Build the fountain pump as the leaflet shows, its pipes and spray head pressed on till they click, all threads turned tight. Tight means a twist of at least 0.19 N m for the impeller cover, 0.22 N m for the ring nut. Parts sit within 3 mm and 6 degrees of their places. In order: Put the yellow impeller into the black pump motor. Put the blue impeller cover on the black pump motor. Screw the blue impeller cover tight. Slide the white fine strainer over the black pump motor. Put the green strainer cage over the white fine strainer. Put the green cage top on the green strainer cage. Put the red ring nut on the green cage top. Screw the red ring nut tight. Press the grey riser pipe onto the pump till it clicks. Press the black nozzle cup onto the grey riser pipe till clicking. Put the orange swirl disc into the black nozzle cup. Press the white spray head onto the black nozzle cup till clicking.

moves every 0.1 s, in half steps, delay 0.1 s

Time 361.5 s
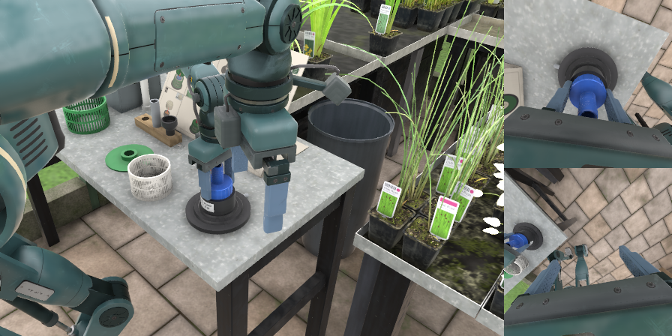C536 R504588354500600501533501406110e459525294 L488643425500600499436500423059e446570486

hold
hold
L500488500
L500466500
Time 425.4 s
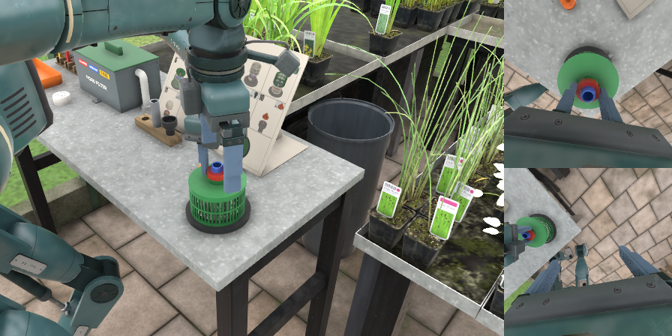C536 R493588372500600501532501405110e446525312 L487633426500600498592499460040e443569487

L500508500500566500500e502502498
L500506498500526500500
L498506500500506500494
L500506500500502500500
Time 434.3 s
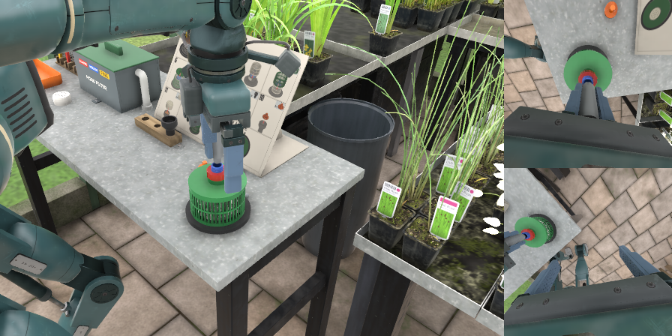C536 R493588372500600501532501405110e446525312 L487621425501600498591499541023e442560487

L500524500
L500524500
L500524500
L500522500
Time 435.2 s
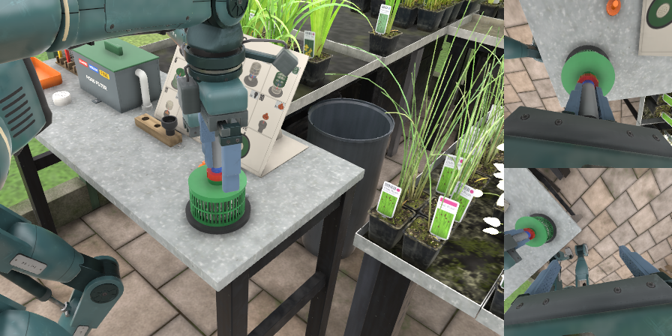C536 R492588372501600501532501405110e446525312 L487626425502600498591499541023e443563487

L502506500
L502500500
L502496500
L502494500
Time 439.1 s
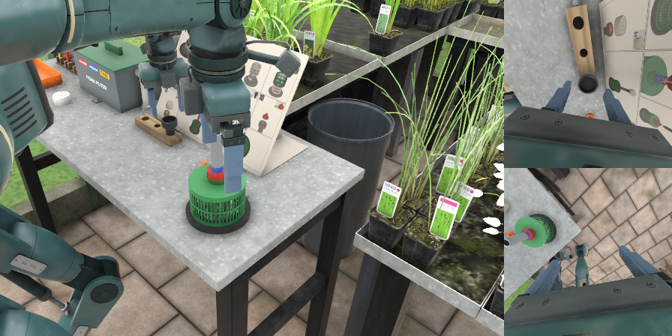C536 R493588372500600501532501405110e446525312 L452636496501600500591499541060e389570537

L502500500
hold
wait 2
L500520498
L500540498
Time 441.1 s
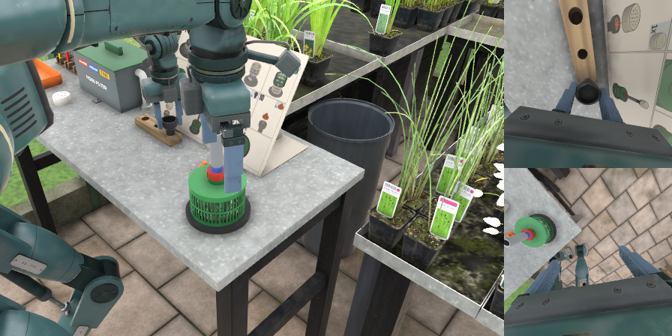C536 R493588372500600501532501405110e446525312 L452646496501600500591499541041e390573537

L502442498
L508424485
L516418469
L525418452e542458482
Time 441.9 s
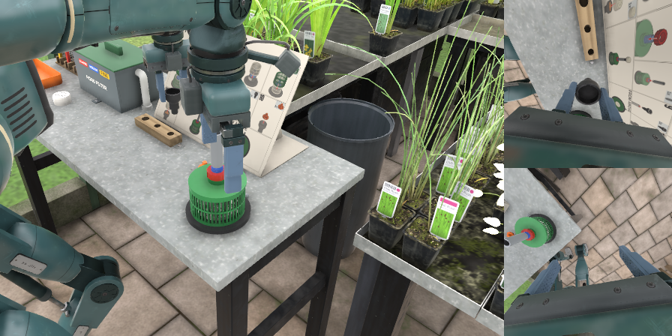C536 R493588372500600501532501405110e446525312 L459619482501600500591499541041e401562532

L541446419
L543450417e566462440
L543454417e561462435
L544456417
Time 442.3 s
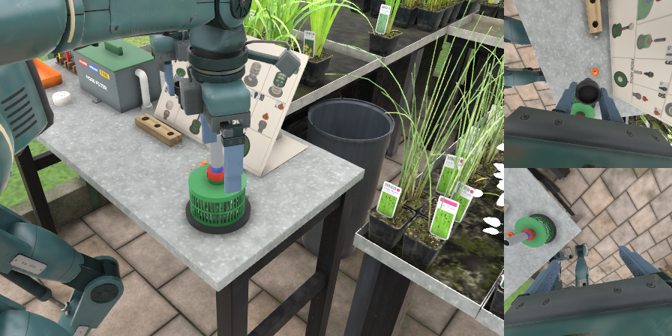C536 R493588372500600501532501405110e446525312 L468606464500600499591500541041e416554520

L544458415
L544462413
L546466412
L546474411
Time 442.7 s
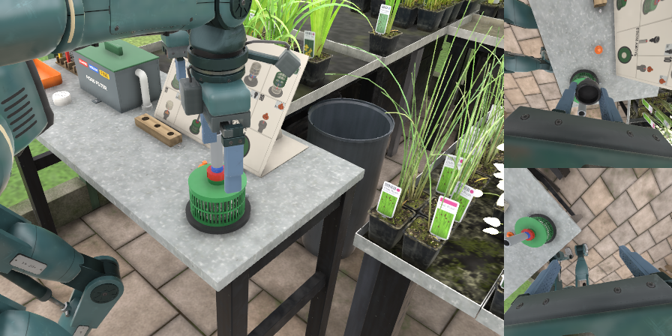C536 R493588372500600501532501405110e446525312 L477597445500600499591500541041e429548504

L544482415
L533498437
L520510459
L510510482
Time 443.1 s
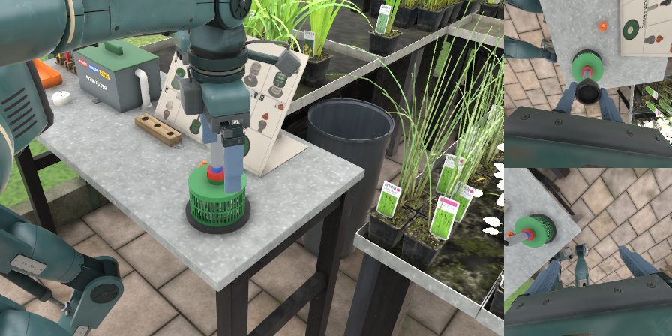C536 R493588372500600501532501405110e446525312 L486593427500600499591500540041e438547486

L503504495
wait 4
L500500502
hold
hold
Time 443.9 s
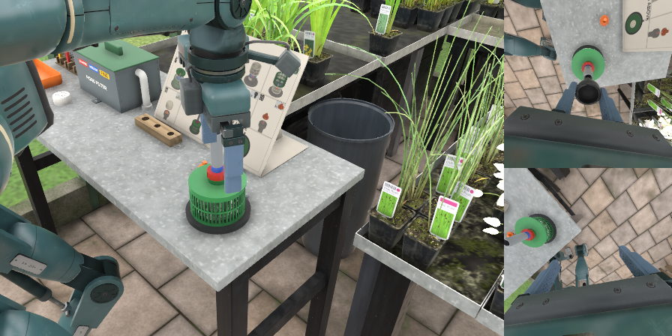C536 R493588372500600501532501405110e446525312 L487595425500600499591500540041e439547484

hold
L500508500
L500514500
L500520502
L498522500
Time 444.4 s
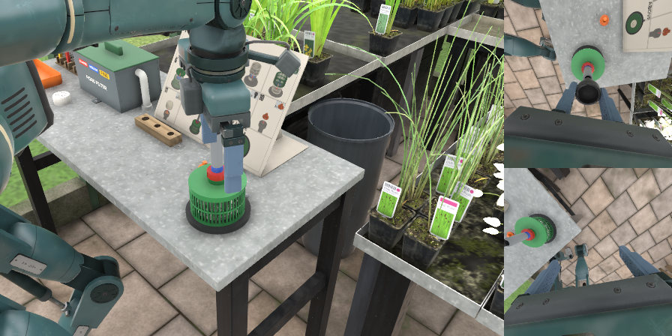C536 R493588372500600501532501405110e446525312 L487597425500600499591500540041e439548484

L498524500
L500522500
L500526500e501504504
L500530500500500500500
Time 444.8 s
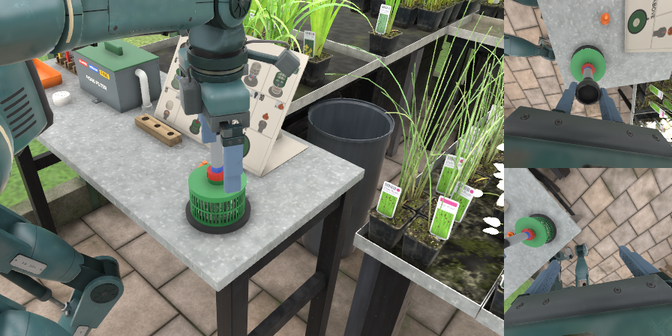C536 R492588372500600501532501405110e446525312 L487601425501600499591500541041e439550485

L500536502
L500542502
L500536500
hold
hold
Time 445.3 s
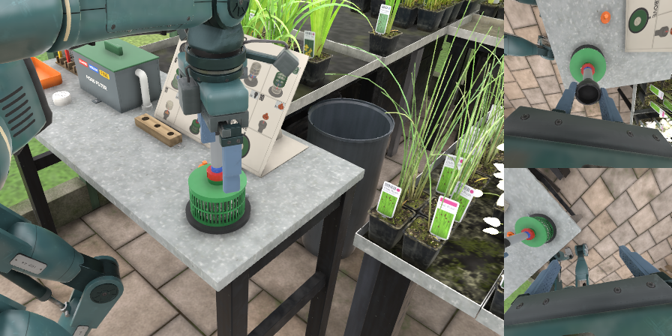C536 R492588372500600501532501405110e446524312 L487602425502600498591499541041e439550485

L500522502
L502508502
L500500502
L500496500
hold
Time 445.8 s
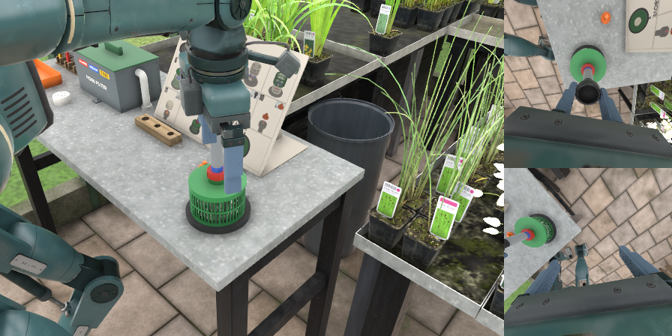C536 R493588372500600501532501405110e446525312 L487602425501600498591500541041e439550485

hold
hold
L500496502500500500511
hold
L500496500
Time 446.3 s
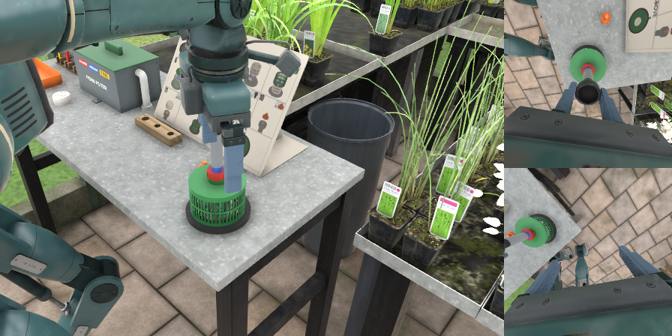C536 R493588372500600501532501405110e446524312 L487602425501600498591500541046e439550485

hold
L500498500
L500478500
L498458502
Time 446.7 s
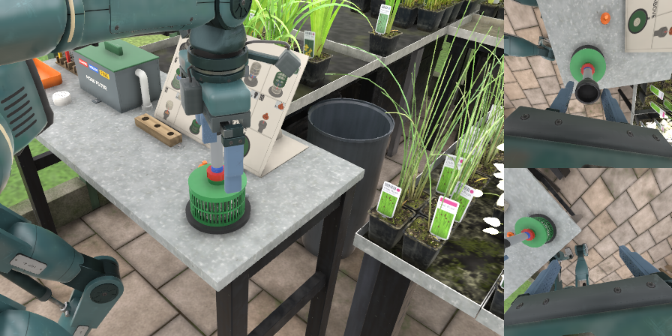C536 R493588372500600501532501405110e446524312 L487601425501600499591500541052e439550485

L497460508
L495476521
L490498542
L483518561
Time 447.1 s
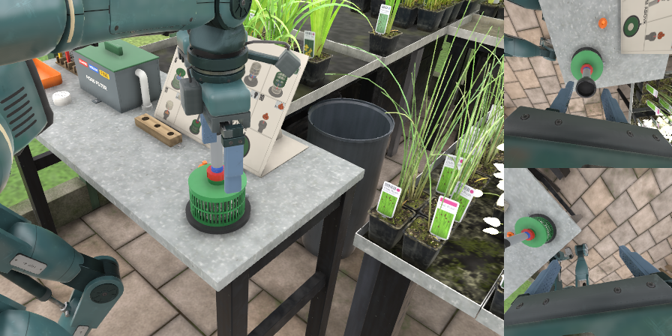C536 R493588372500600501532501405110e446524312 L486594429501600498591500540052e438546486

L478540574
L479554578500500502478
L480564574
L481570567
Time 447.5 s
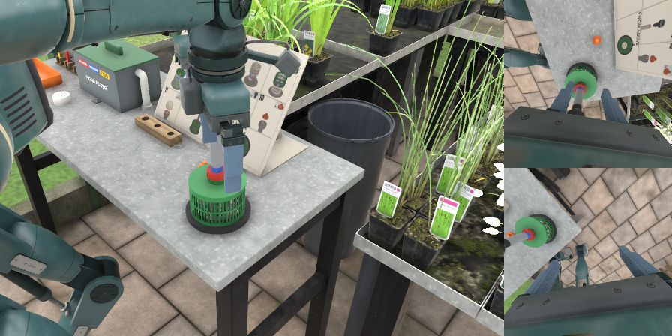C536 R493588372500600501532501405110e446525312 L482603445501600499591500541047e432550501

L483576561e473532550
L484582555e476532542
L487586546
L488590540
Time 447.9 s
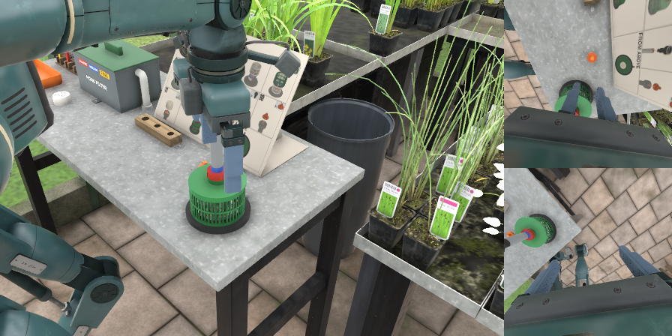C536 R493588372500600501532501405110e446525312 L478620458501600499591500541030e427558512

L491592534
L494594525
L496588515
L497574508
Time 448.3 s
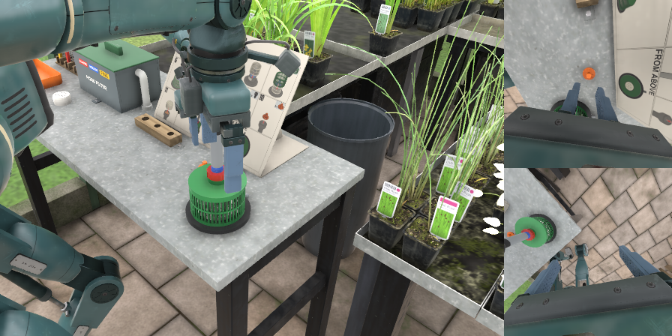C536 R493588372500600501532501405110e446525312 L477641464500600499591500541030e424568517

L499544504
L500514500
hold
hold
hold
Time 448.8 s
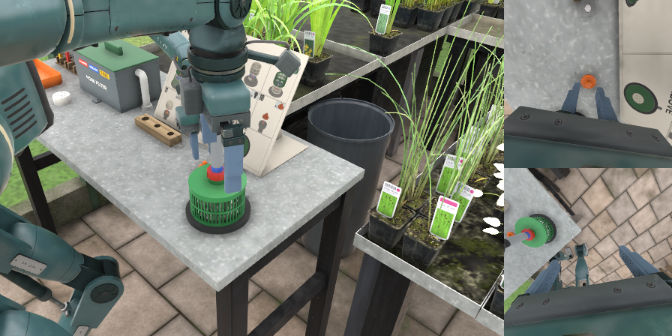C536 R493588372500600501532501405110e446525312 L477648465501600499591500541030e425573517

hold
L500516500
L500530500
L500534500
L500528500
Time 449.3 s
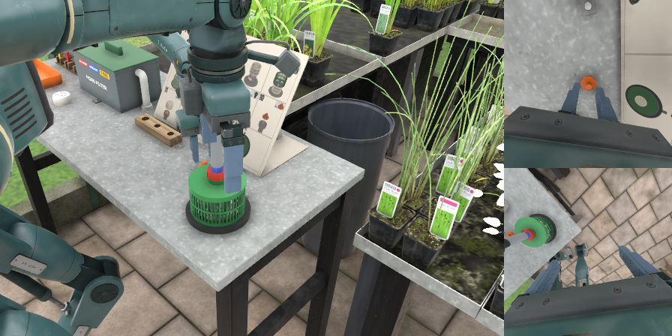C536 R493588372500600501532501405110e446525312 L477652465500600499591500541030e425575517

L500516500
hold
hold
L500500500500500500479
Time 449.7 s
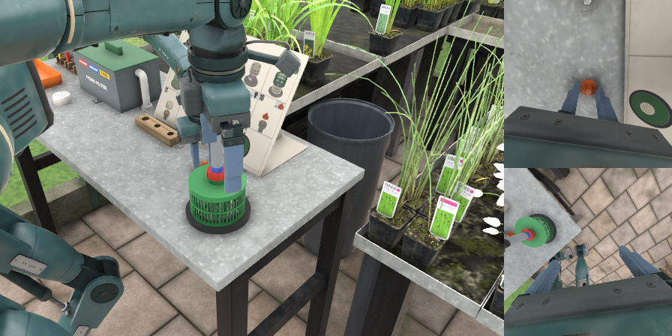C536 R493588372500600501532501405110e446525312 L477655465501600499591500541030e426577517

hold
hold
hold
hold
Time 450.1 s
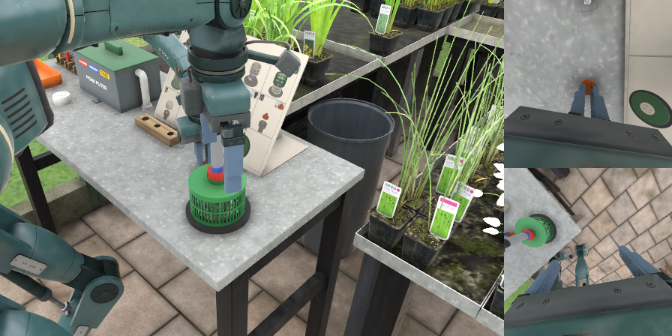C536 R493588372500600501532501405110e446525312 L477655465501600499591500541011e426577517

hold
L500500500500500500497
hold
hold
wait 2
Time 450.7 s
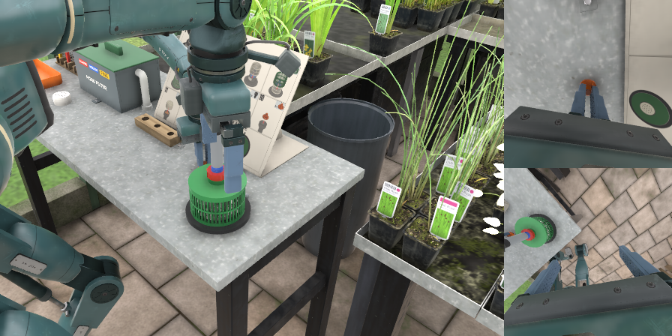C536 R493588372500600501532501405110e446525312 L477655465501600499591500541010e426577517

L500466500e496474503
L502428498
L503408493
L503404490
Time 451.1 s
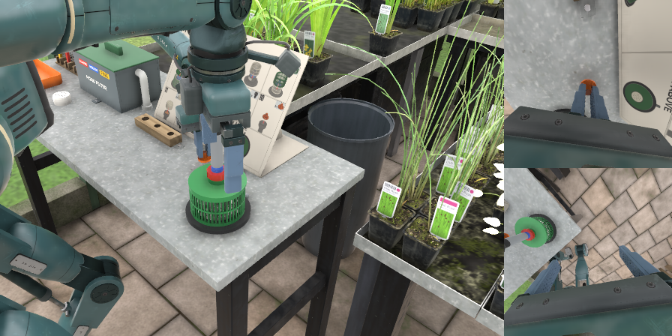C536 R493588372500600501532501405110e446525312 L477645465501600499591500541011e425572517

L504400485
L505402481
L506404475
L510406468
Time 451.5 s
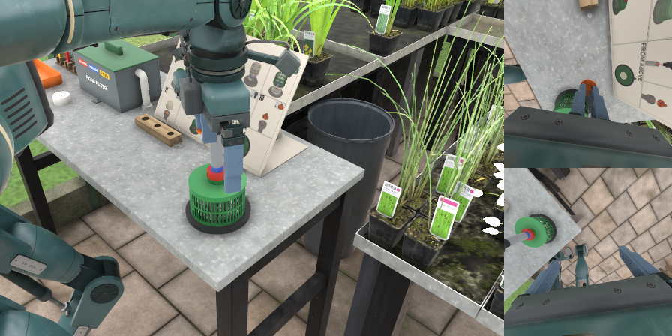C536 R493588372500600501532501405110e446525312 L478624461501600499591500541011e424562516

L512408460e513454468
L513412454e516452459
L515418447
L515422439
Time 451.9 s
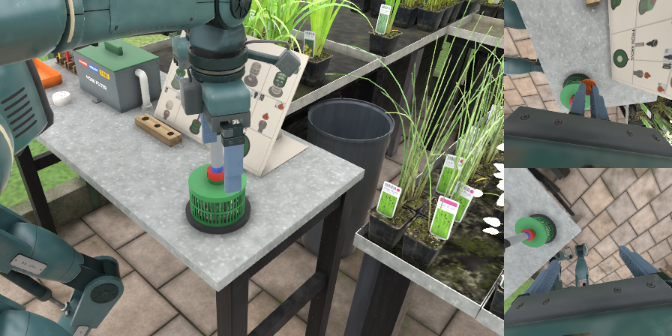C536 R493588372500600501532501405110e446525312 L480604452500600499591500541011e427552509

L518430431
L521442424
L523462422
L521480424
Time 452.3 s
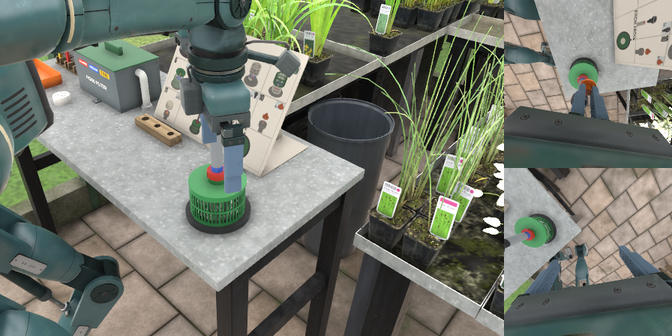C536 R493588372500600501532501405110e446525312 L484590436500600499591501540011e433545495

L514502445
L508518469
L504518487
hold
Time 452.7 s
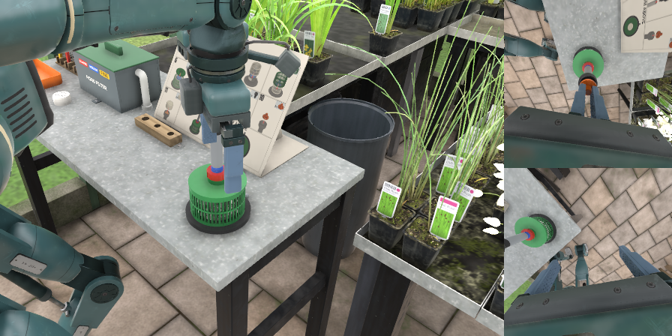C536 R493588372500600501532501405110e446525312 L487591426500600499591501540011e438545484

hold
hold
L502506500
L502514498
L502518498
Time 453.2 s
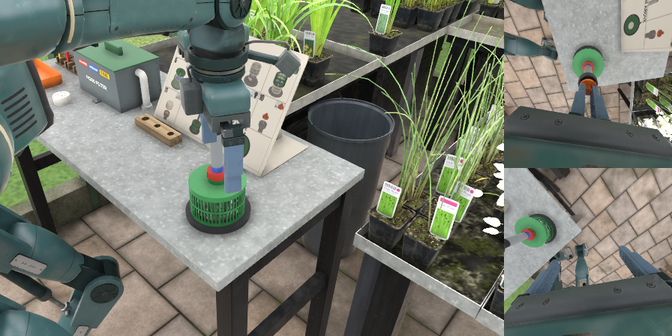C536 R493588372500600501532501405110e446525312 L487592426500600499591500541011e438546483

L500520500
L500520500
L500518500
L500510500
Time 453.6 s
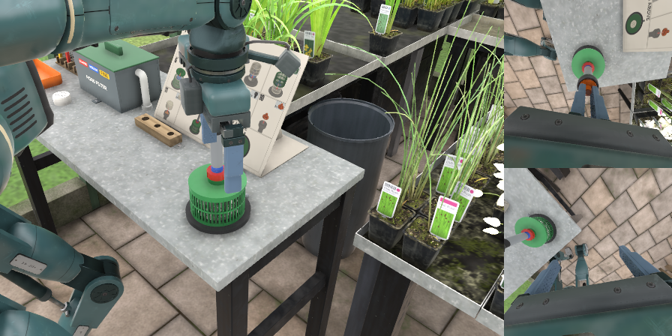C536 R493588372500600501532501405110e446525312 L487596425500600499591501540011e439548484

hold
hold
L500500500500500500508
hold
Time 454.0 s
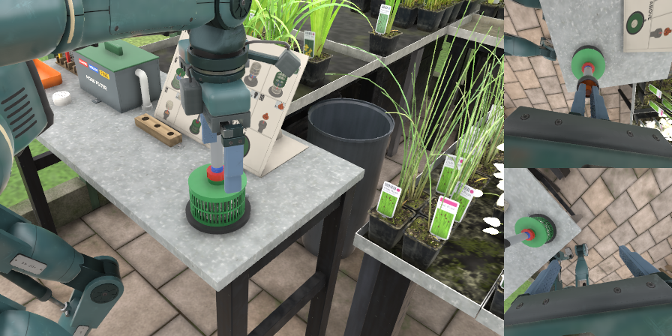C536 R493588372500600501532501405110e446525312 L487597425500600499591501541011e439548484

hold
hold
L498488502
L496468503
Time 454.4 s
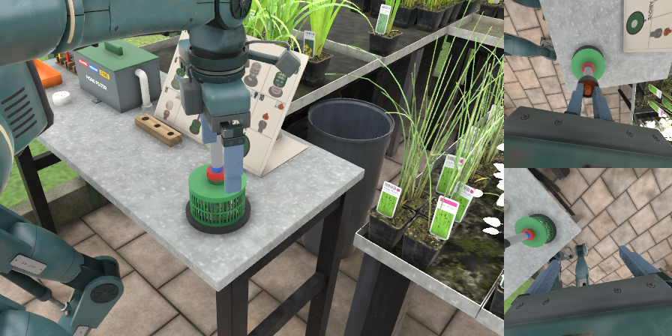C536 R493588372500600501532501405110e446525312 L487597425500600499591501541019e439548484

L488456512
L472460528e476472530
L452472547
L437484564
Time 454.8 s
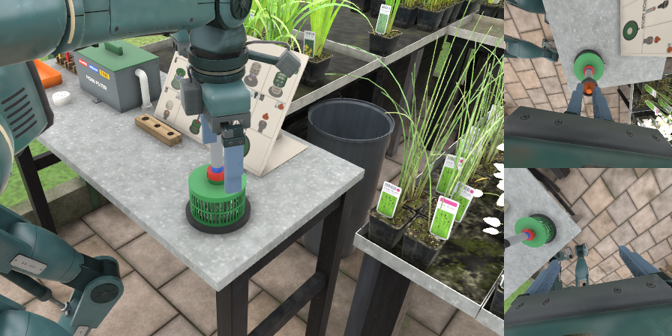C536 R493588372500600501532501405110e446525312 L481588431500600499591500541019e434543491

L425496571500500500540
L422504574500500500540
L422510574500500502540
L424514576500500502538
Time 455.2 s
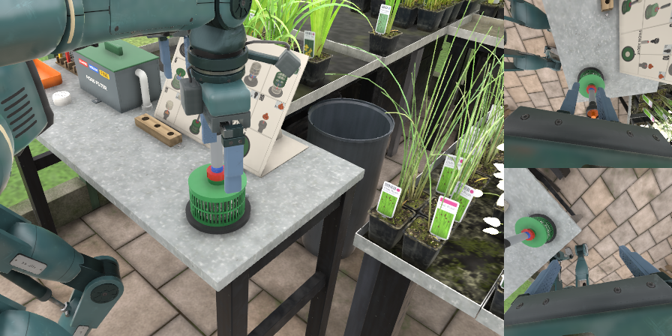C536 R493588372500600501532501405110e446525312 L467588445501600499591500540036e425543505

L424516576
L424518574e421518570
L424520574e416522565
L424524574e412530559
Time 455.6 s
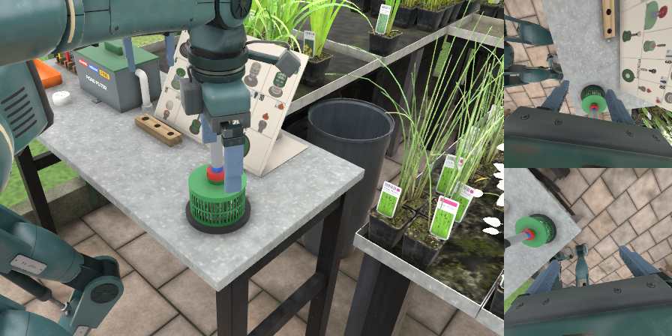C536 R493588372500600501532501405110e446525312 L450591462501600499591499541070e409547522

L424526574
L424526574
L425528571
L425528571
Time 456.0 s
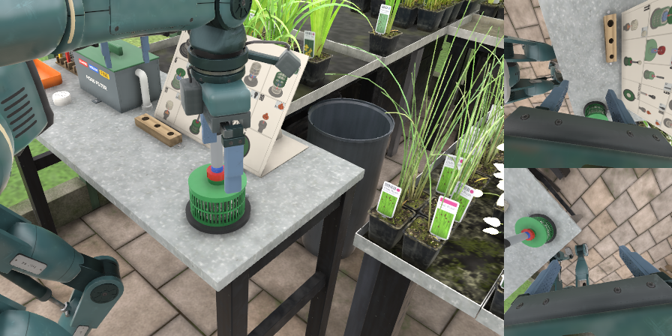C536 R493588372500600501532501405110e446525312 L434597478501600499591499541070e388555534

L426530573
L426530573
L427532571
L427534571
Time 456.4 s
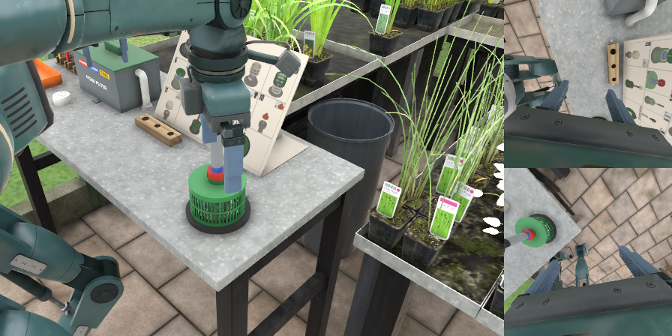C536 R493588372500600501532501405110e446525312 L418604494501600499591499541070e363568539

L427534571
L427534571e392566455
L427536569e393552443
L429538569e393526433
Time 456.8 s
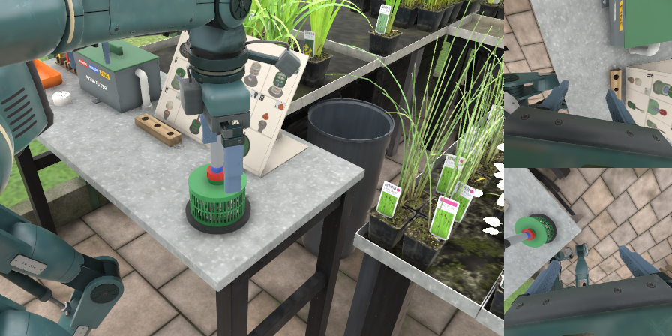C536 R493588372500600501532501405110e446525312 L402611510501600499591499541070e337582532

L427540569e400498426
L429542571e414476426
L429542571e427464428
L431544569e444478437
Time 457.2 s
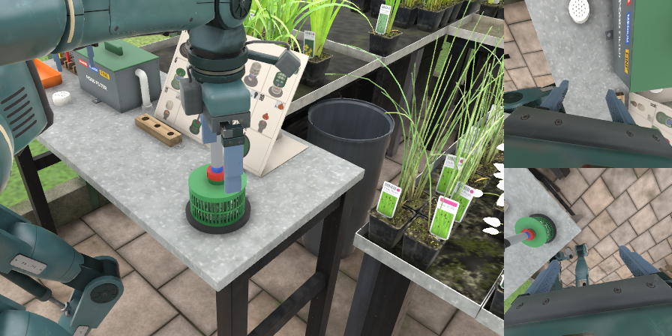C536 R493588372500600501532501405110e446525312 L384622527501600499591500541070e311582512

L433548566
L435552566
L437556564
L438562560e484508474
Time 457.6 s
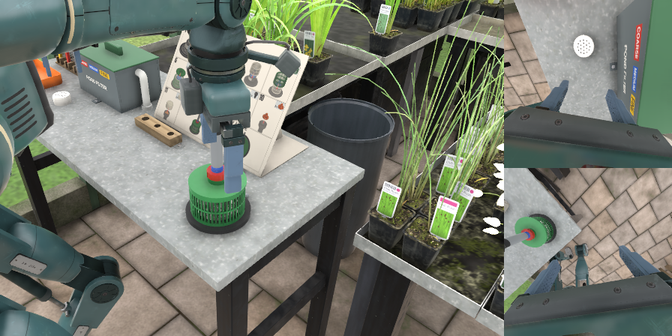C536 R493588372500600501532501405110e446525312 L371631540501600499591499541070e305581504

L449566550e492516485
L463570536e497512494
L479554521e500508500
L493524509e500504500
